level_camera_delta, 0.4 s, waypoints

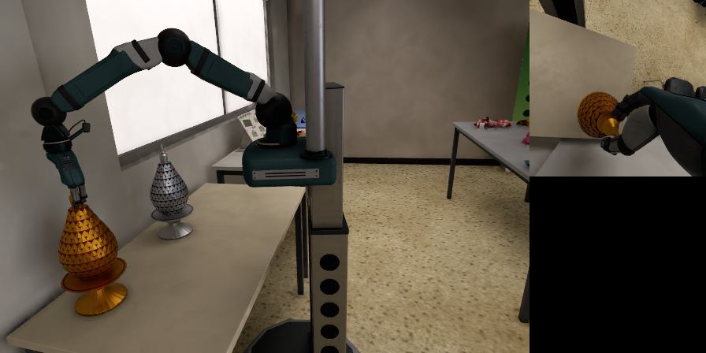R -564 307 883, -41 80 45, 53 60 -60, 44, tips 15 17 124, 24 77 125, 6 76 125. Base. Camera 677, -2 31 95, 100 6 0

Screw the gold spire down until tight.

R503500504500405500491t500505500i500495500m500496500 B500500500
